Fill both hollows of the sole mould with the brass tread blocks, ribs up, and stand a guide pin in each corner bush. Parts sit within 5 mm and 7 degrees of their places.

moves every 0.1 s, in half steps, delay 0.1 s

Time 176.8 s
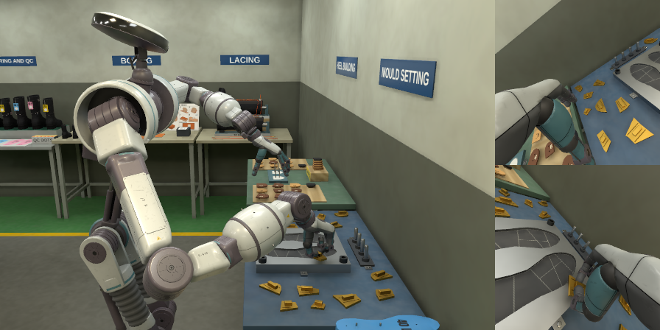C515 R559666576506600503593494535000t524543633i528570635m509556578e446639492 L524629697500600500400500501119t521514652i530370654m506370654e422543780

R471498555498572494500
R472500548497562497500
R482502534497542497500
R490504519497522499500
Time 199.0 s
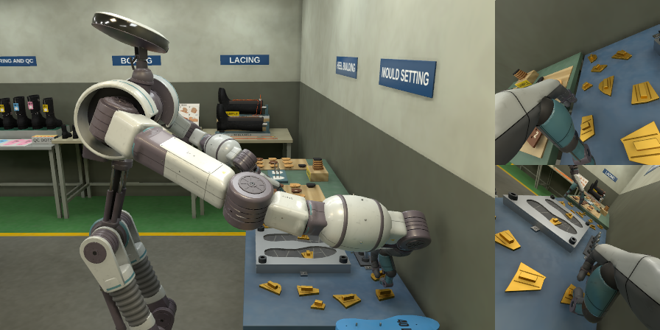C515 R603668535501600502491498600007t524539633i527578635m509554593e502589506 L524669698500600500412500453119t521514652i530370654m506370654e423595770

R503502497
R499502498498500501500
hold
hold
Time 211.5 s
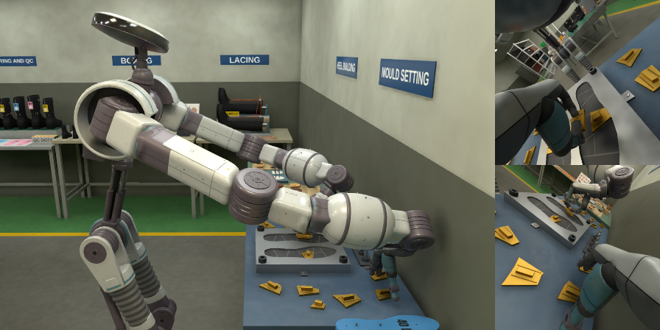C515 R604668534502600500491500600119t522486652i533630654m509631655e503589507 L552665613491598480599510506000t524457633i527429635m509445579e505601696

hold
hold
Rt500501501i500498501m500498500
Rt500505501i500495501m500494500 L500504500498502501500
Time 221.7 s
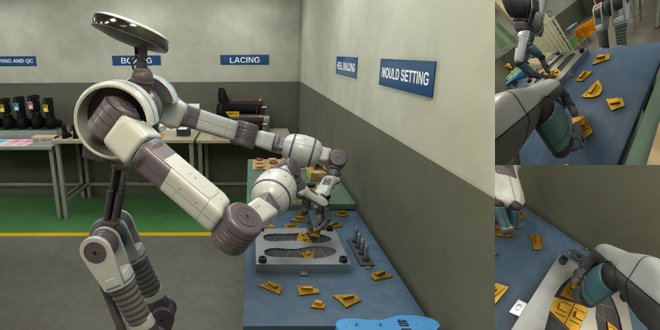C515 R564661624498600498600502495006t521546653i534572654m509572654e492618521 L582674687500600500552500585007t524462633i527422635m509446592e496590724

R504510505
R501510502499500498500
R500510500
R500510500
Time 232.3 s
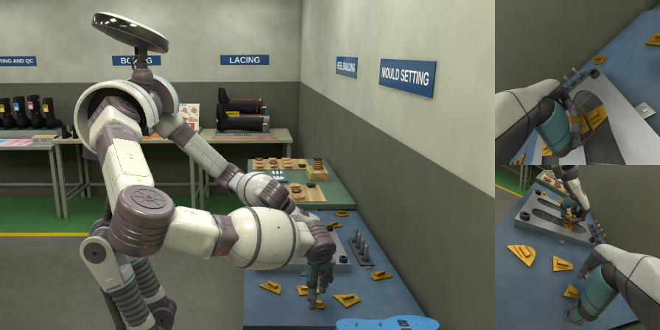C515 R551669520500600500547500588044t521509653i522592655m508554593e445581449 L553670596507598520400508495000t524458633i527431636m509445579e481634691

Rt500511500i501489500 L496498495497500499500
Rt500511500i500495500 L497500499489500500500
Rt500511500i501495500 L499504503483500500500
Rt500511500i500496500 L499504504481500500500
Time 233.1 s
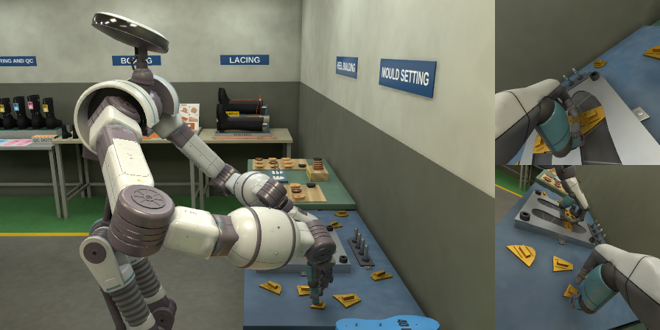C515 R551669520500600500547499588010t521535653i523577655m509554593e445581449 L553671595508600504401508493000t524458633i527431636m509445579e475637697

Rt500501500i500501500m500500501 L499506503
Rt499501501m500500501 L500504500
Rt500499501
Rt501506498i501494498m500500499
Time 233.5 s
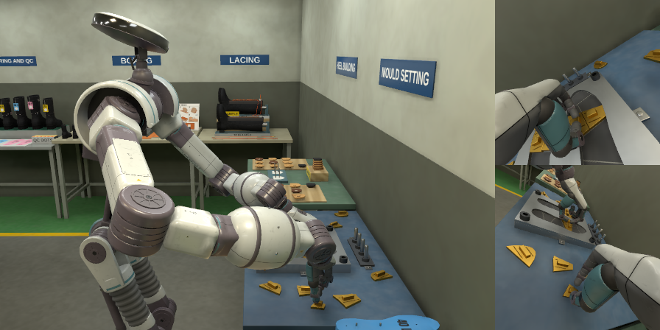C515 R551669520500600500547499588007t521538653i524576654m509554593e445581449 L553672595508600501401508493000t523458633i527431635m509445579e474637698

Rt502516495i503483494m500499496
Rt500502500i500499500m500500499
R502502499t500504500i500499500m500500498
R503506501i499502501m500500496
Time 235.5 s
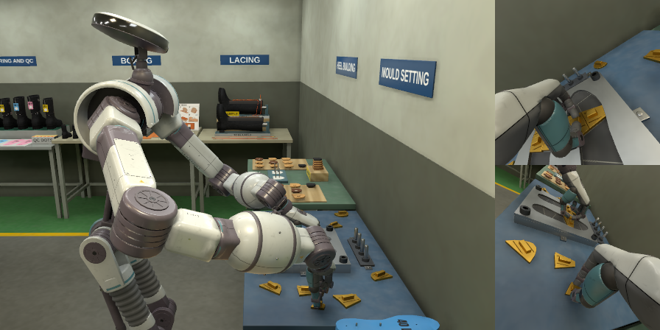C515 R552673520501600500547500588000t521542654i524571655m509554593e446583450 L553672595508600501401508493000t523458633i527431635m509445579e474637698

Rt501515496m500500496
Ri502487496m500500496
Rm500500496
Rm500500496
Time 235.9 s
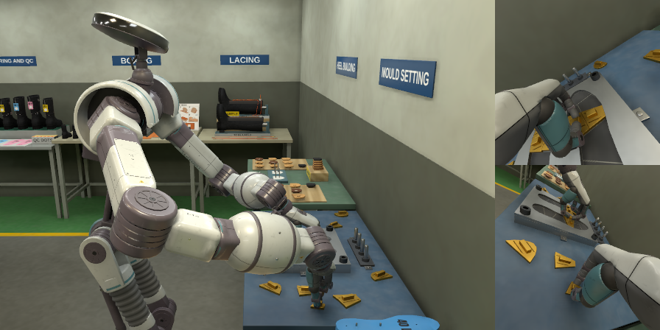C515 R551673520501600500547500588000t521545653i524572655m509554587e446583450 L553672595508600501401508493000t523458633i527431635m509445579e474637698

hold
Rm500500496 Lt502494498i502508495
Lt501498499i501503498
Rm500500496 Lt500501500i500499500
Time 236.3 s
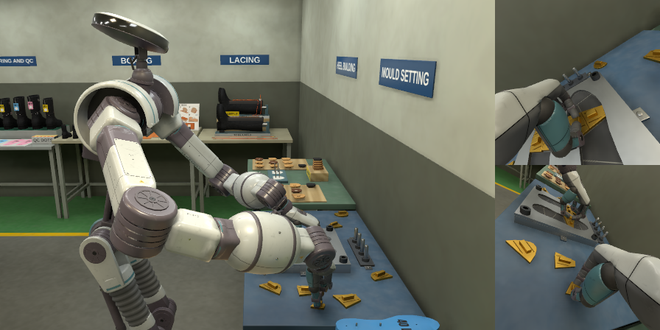C515 R551673520501600500547500588000t521545653i524572655m509554583e446583450 L553672595508600501401508493000t524459633i528431635m509445579e474637698

L500500500
Rm500501498 Lt500501500
Lt500501500i500499500
hold
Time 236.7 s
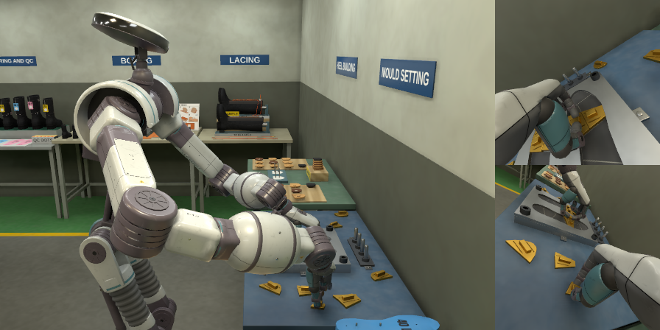C515 R552673520501600500547500588000t521545653i524572655m509555579e446583450 L553672595508600501401508493003t524460633i527429636m509445579e474637698

R501494504500502500500 L500496500t500505500i499495499
R502484512500504500500 L500490500t500509502i498490500m500501506
R506460536499514498500 L499480503500502500500t500511502i498488500m500502509e509488507
R508438565499524496500 L496476508500504500500t501510501i499488500m500501511
R511438592497532492500 L488478527500514500500t501509501i499490500m500500508
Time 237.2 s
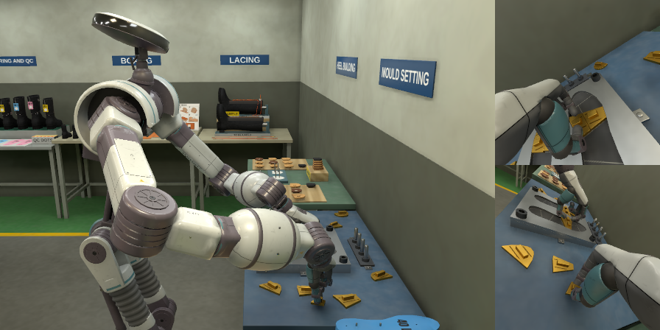C515 R552668525501600500553500585000t521545653i524572655m509555579e446580449 L553669595508600501401508494017t523470634i526418635m509446586e475636699

R511456604499536492500e514532516 L479490548501524502500t500504499i499493500
R512468612499540492500e520568531 L470496566499534504500t500501499e464480596
R514484618497544492500e533578546 L462498584499546504500t500498499m500499501e428492608
R516492624497546491500 L455498601499556504500e396500613
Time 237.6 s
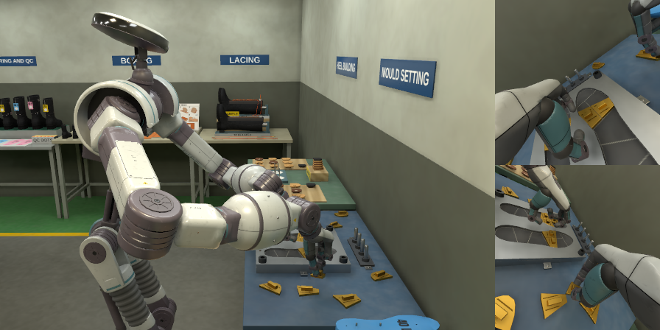C515 R555659547506600497574498567000t521545653i524572655m509555579e451590455 L548667606507600500401507514027t524475634i525410635m509446592e467632717

R518498634497548491500 L447502614499562504500e381496614
R518500642494550489500 L443500622499566504500e382482610
R519500644492550490500 L444500624501568504500e396462607
R520500639492550490500 L447500621501566504500e427424613
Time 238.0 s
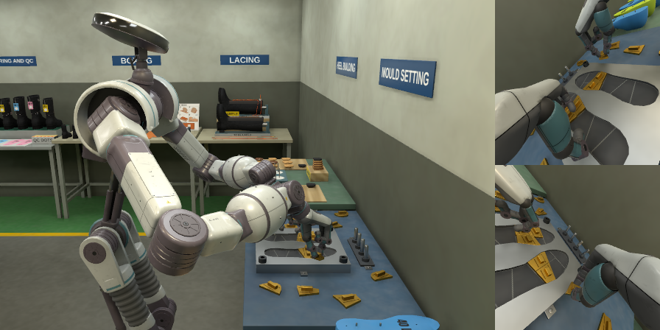C515 R559658574510599492592494538000t521545653i524572655m509555579e467609476 L536667629504600499417504556026t524474634i525410635m509445593e443629740

R518502634491548493500 L448506618502564506500e453394612
R517504632490548495500 L450512615502564506500e463388600
R515502620490542495500 L453522608500560506500
R511506602492536496500 L456534598500554506500
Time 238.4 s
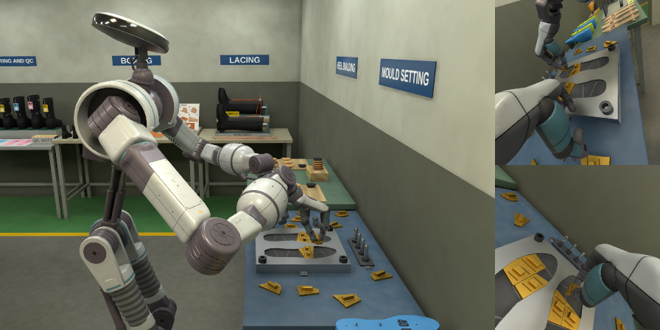C515 R563658602510598485599490504000t521545653i524572655m509555579e482623509 L525668653502600500452501588026t524474634i525410635m509445593e434608761

R507508568492524496500 L468528573501540504500
R503516533495512498500 L481516541501524502500
R500518506 L491510516
L497504503
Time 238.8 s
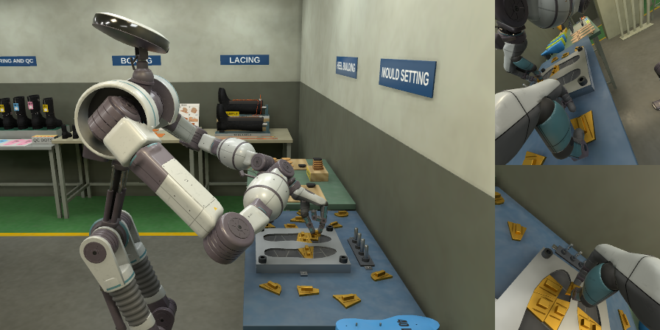C515 R564659614509597480599488490000t521545653i524572655m509555579e486626522 L519673666501600500474500597026t524474634i525410635m509445593e431601765

R500500500 L500500500501500502500
hold
hold
hold
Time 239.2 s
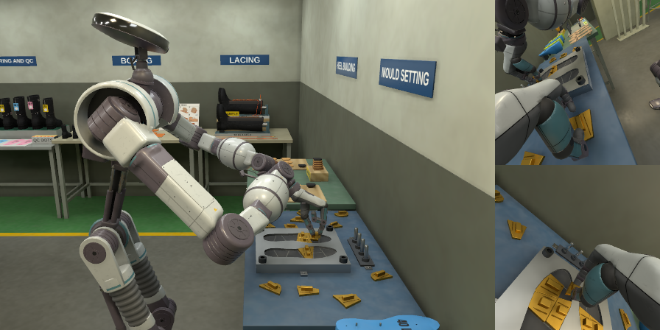C515 R564661614510597479599488489000t521545653i524572655m509555579e485627523 L519674667500600500475500597026t524474634i525410635m509445593e431601765

hold
R498504501
R497508503502500499500
R497510503t502512496i502486495m500501499
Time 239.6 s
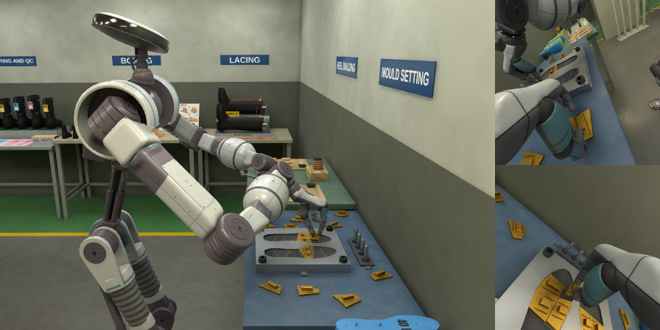C515 R564661614510597480599488489000t521545653i524572655m509555579e485627523 L519674667500600500475500597026t524474634i525410635m509445593e431601765

R498510501
R500512500
R500512500
R500510500
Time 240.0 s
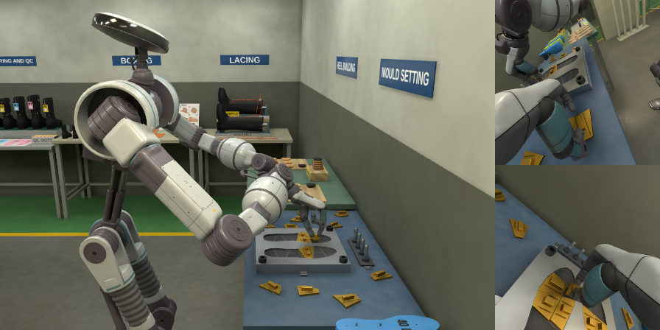C515 R564664614510598480599488489000t521544653i524571655m509556578e484628523 L519674667500600500475500597026t524474634i525410635m509445593e431601765

R500508500
R497506503
R494502506e503496501
R493500509
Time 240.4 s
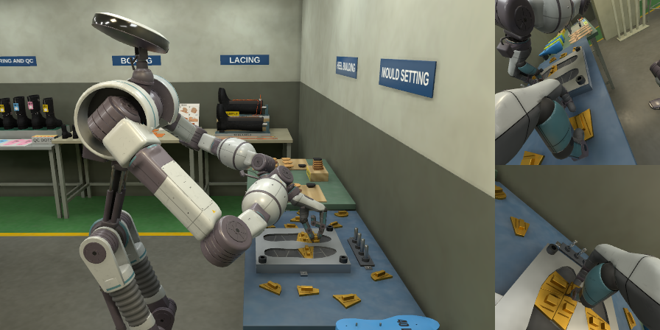C515 R563665615510598480599488489000t521544653i524571655m509556578e484628523 L519674667500600500475500597026t524474634i525410635m509445593e431601765

R494498508
R495502504506500500500
R497502499513500502500
R498502494518500502500
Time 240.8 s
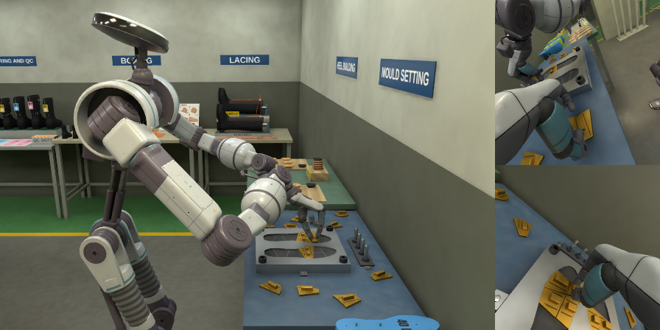C515 R562665616510598483599488489000t521545653i524572655m509556578e483629522 L519674667500600500475500597026t524474634i525410635m509445593e431601765

R500502494520500502500
R500504494517500500500
R501502496515500501500
R501500496511500500500
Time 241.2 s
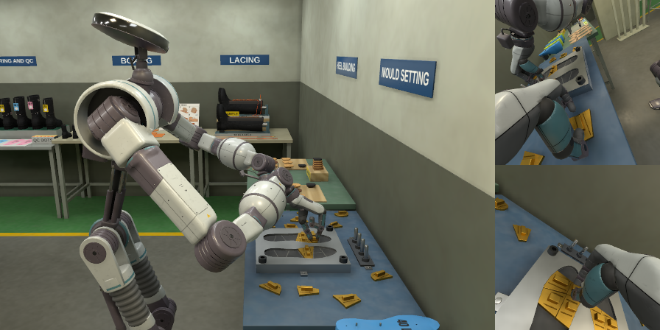C515 R562666615509599494599491488000t521545653i524572655m509556578e479631518 L519674667500600500475500597026t524474634i525410635m509445593e431601765

R501500497506500500500
hold
hold
hold
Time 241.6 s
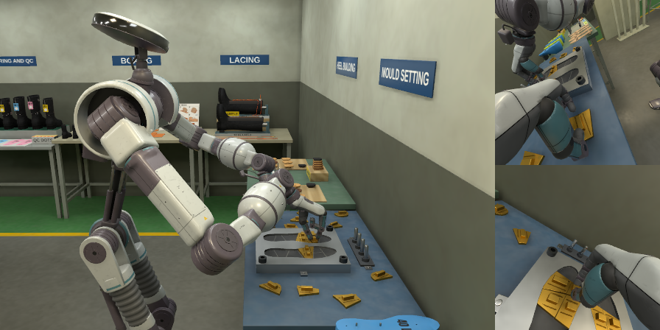C515 R562666614508600499599492487000t521545653i524572655m509556578e478631516 L519674667500600500475500597026t524474634i525410635m509445593e431601765

L499506498
L497510497
Rt503513496 L497512497
R500500500 L500510500
L500510500
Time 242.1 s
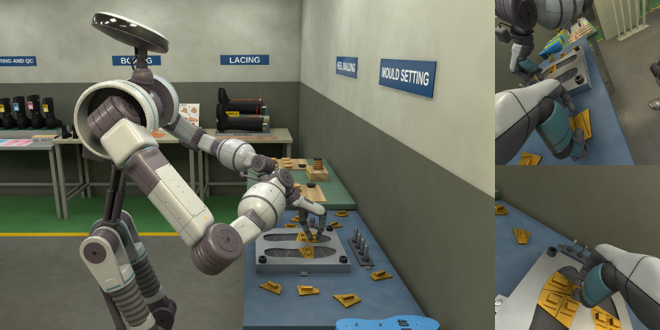C515 R562666614508600499599492487000t521545653i524572655m509556578e478631516 L519676666500600500475500597026t524474634i525410635m509445593e431602764

L500510500
L500510500
L501510502
L501510502
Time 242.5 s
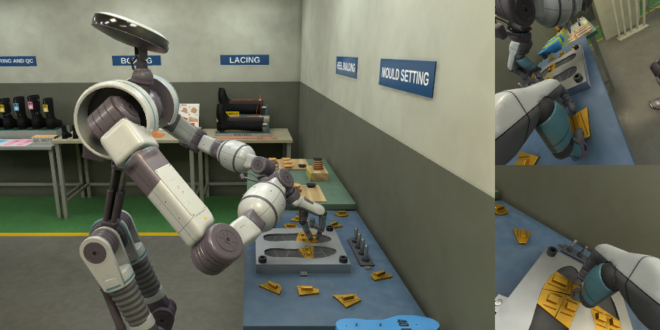C515 R562666614508600499599492487000t521545653i524572655m509556578e478631516 L519678666500600500475500597026t524474634i525410635m509445593e431603764

L500510500
hold
hold
hold
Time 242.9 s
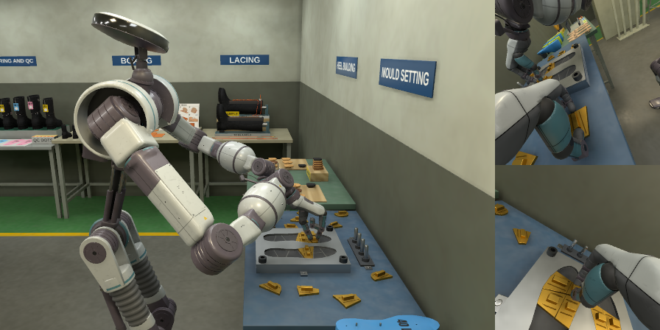C515 R562666614508600499599492487000t521545653i524572655m509556578e478631516 L519679666500600500475500597026t524474633i525409635m509445593e431604764

Lt500496500
Lt500495500
hold
Lt500502500
Lt501496499i501507498m500500498
Lt501489497i502514496m500501496
Lt502484495i503517493
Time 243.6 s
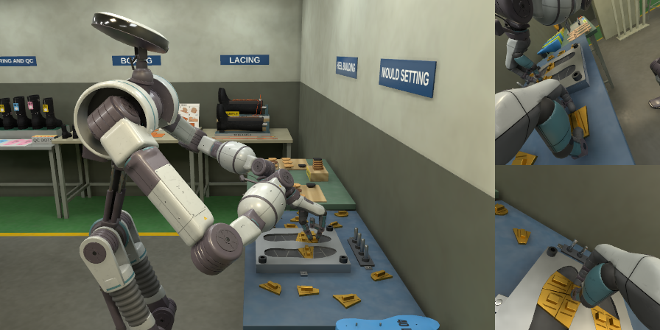C515 R562666614508600499599492487000t521545653i524572655m509556578e478631516 L519679666500600500475500597023t524471633i525410635m509445591e431604764

Lm500500496
Lt501483495i503517493m500500496
Rt504512496 Lm500500496
Li503518493m500500496
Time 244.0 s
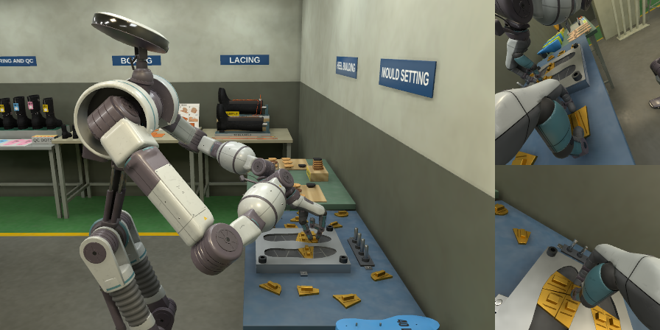C515 R562666614508600499599492487000t521545653i524572655m509556578e478631516 L519679666500600500475500597022t525470633i525410635m509446586e431604764

Lm500500496
hold
Lm500500497
hold
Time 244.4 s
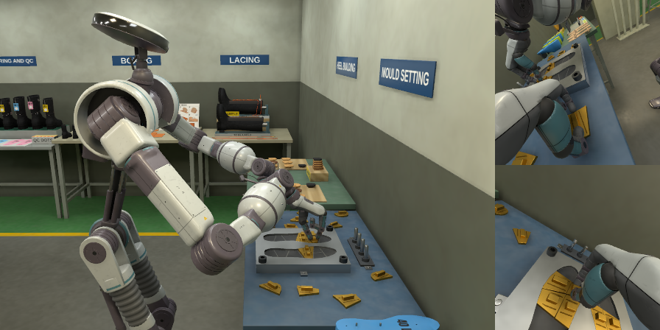C515 R562666614508600499599492487000t522544653i524571655m509556578e478631516 L519679666500600500475500597022t525470633i525410635m509446581e431604764

L500500500m500499498
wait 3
L500498500t500492498i501509497
Lt500501500i500501500
Li500499500
L500498500t500501500
Lt500501500i500498500
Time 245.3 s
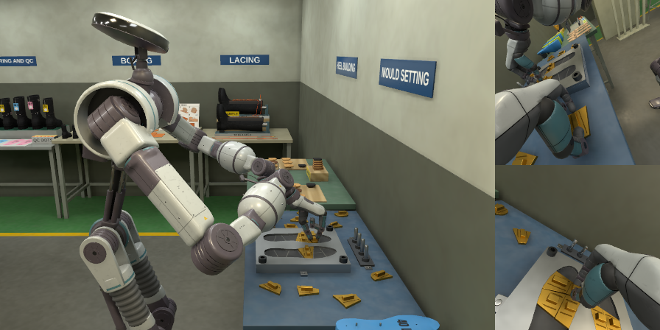C515 R562666614508600499599492487000t521544653i524571655m509556578e478631516 L519679666500600500475500597024t525472633i525410636m509445579e431604764

L500498500
L500498500t500502500
L501494502m500501503
L498486501t500502500m500500507
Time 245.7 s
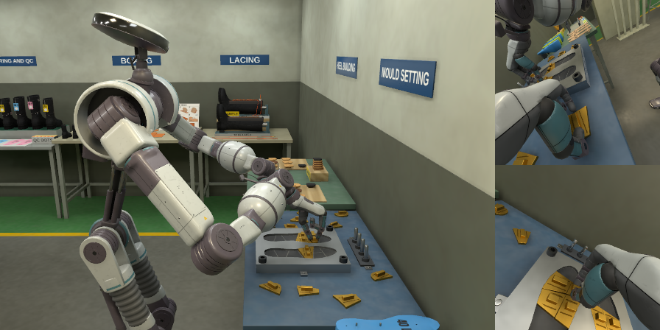C515 R562666614508600499599492487000t522544653i524571655m509556578e478631516 L519678666500600500475500597026t525473633i525408636m509445579e431603764

L498478501t499502500i500500499m500502509
L500482500m500500508
L501488502m500500506
L500496500
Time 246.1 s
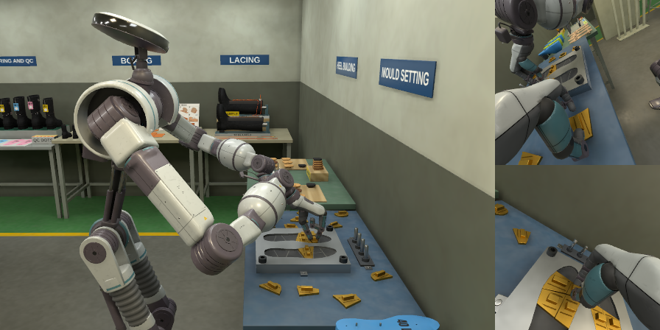C515 R562666614508600499599492487000t522544653i524571655m509556578e478631516 L519675666500600500475500597027t524475633i525408635m509446589e431602765

Lm500500502
hold
hold
L500502500
L499506498500496500500
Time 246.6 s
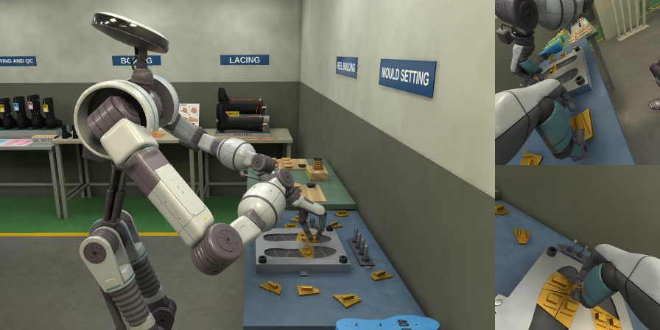C515 R562666614508600499599492487000t522544653i524571655m509556578e478631516 L519674666500600500475500597027t524475633i525408635m509446592e431602765

L499510498500494500500
L499510498
L500510500
L500510500
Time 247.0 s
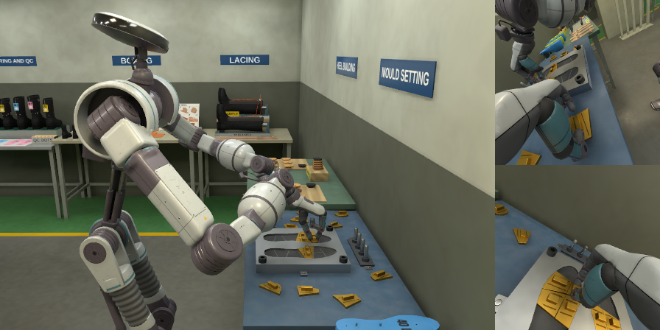C515 R562666614508600499599492487000t522544653i524571655m509556578e478631516 L519676666500600500472500596027t524475633i525408635m509446592e431602765

L501512502m500500501
L501512502
L500510500
L500510500
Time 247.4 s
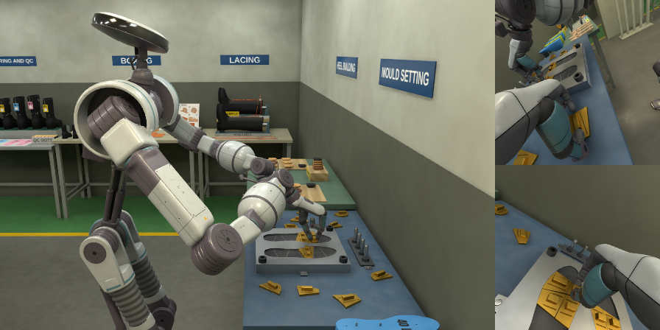C515 R562666614508600499599492487000t522544653i524571655m509556578e478631516 L519679666500600500472500596027t524475633i525408635m509446593e431604764

L500510500
L500500500
hold
hold
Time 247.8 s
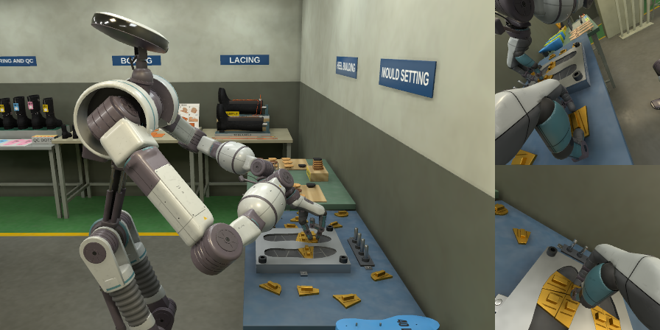C515 R562666614508600499599492487000t522544653i524571655m509556578e478631516 L518679666500600500472500596027t524475633i525408635m509446593e431604764

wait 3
Lt500499500i500501500
Lt500496500i500504500
Lt500495500i500505500
Li500505500
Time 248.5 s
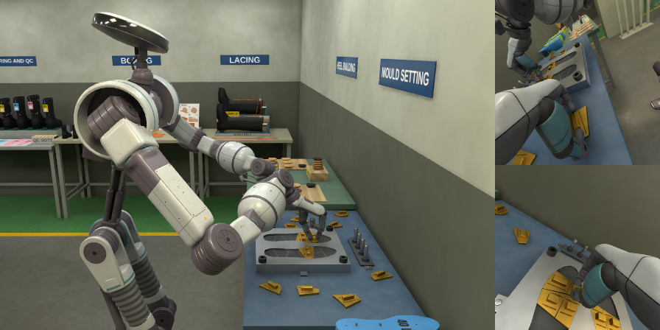C515 R562666614508600499599492487000t522544653i524571655m509556578e478631516 L519679666500600500472500596024t524472633i525411635m509446593e431604764

Lt500500499i500501500
Lt500493498i501508497m500500497
Lt501486496i502514495m500501496
Lt502483495i503516493m500501496
Lm500500496
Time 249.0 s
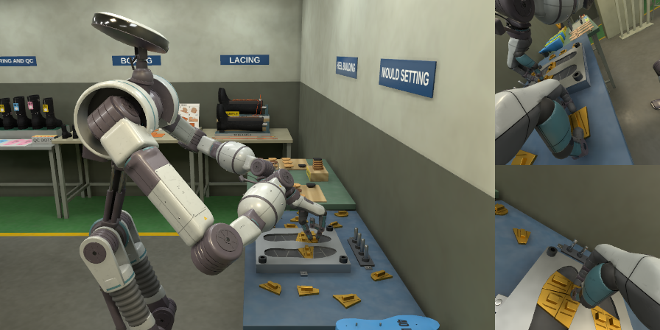C515 R562666614508600499599492487000t522544653i524571655m509556578e478631516 L519679666500600500472500596022t524471633i525411635m509447589e431604764

Lt501483495i503518493m500500496
Lm500500496
Lm500500496
hold
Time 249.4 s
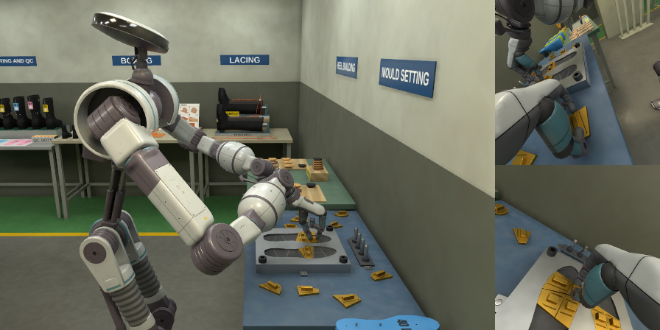C515 R562666614508600499599492487000t522544653i524571655m509556578e478631516 L519679666500600500472500596022t525471633i525411635m509447585e431604764

Lm500500496
hold
L500498500
Lm500499498
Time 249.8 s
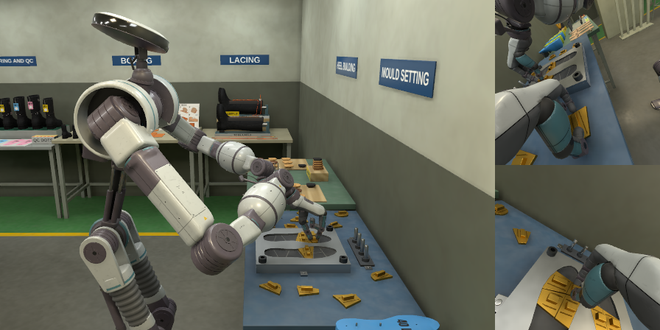C515 R562666614508600499599492487000t522544653i524571655m509556578e478631516 L519679666500600500472500596022t525471633i525411636m509446580e431604764

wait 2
Lt500490497i502511496m500499500
L500498500t500498500i500502500m500500501
L500496500t500501500i500499500m500501501
hold
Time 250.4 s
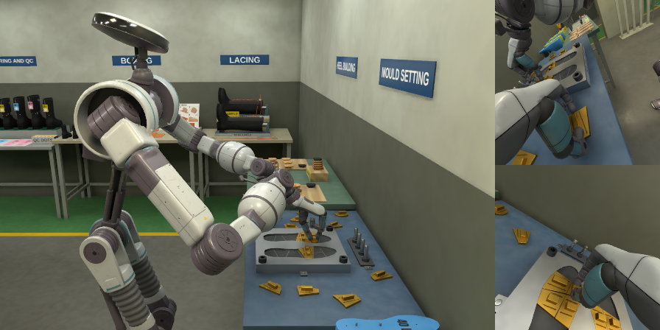C515 R562666614508600499599492487000t522544653i524571655m509556578e478631516 L519679666500600500472500596023t525471633i525411636m509445580e431604764

Lt500502500i500499500
R500500500 Lt500502500i500498500
L501498502t500502500i500497500m500500502
L501496502t500502500i500498499m500500507
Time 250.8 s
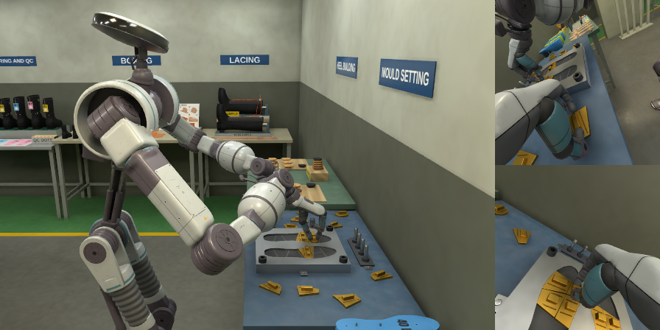C515 R562666614508600499599492487000t522544653i524571655m509556578e478631516 L519678666500600500472500596025t525473633i525409636m509446580e431603764

L500488500m500500508
L500480500m500500508
L500480500m499499506
L500488500
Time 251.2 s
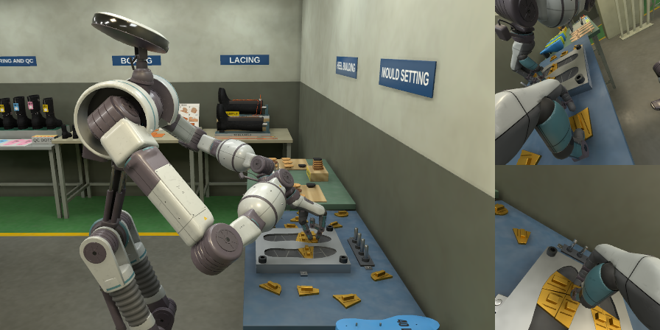C515 R562666614508600499599492487000t522544653i524571655m509556578e478631516 L519675666500600500472500596027t525475633i525408635m509446590e431602765

Li500501500m500499502
L500498500m500500501
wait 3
L500502500500498500500
L499506498498494501500
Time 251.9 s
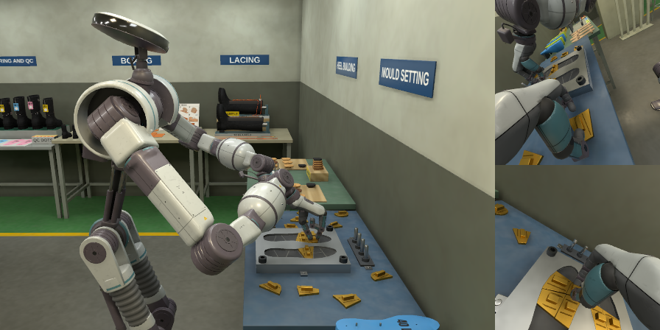C515 R562666614508600499599492487000t522544653i524571655m509556578e478631516 L519674666500600500472500596027t525475633i525409635m508446593e431602765

L497510499498492501500
L500512500
Rt503512497i502485495 L500512500
L500514500
